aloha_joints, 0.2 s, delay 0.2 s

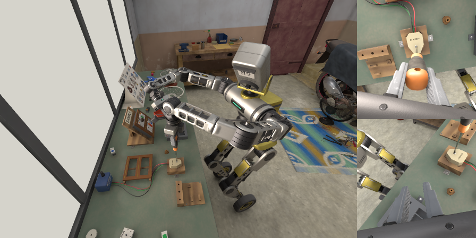R joints 104 40 -98 72 -35 92 94, 465 -139 215, -36 61 -71, 86 50 0, 23. L joints 113 16 -98 69 -69 97 13, 508 69 226, 0 0 -100, -63 -77 0, 30. Torso joints 329. Base. Camera 651 597 808, -23 -74 -63, -94 34 -5
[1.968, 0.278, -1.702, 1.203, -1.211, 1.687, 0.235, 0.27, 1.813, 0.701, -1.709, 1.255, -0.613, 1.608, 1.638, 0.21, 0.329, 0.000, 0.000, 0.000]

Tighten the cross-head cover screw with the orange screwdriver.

[2.012, 0.269, -1.781, 1.198, -1.148, 1.647, 1.086, 0.01, 1.812, 0.701, -1.709, 1.255, -0.614, 1.608, 1.638, 0.21, 0.329, 0.000, 0.000, 0.000]
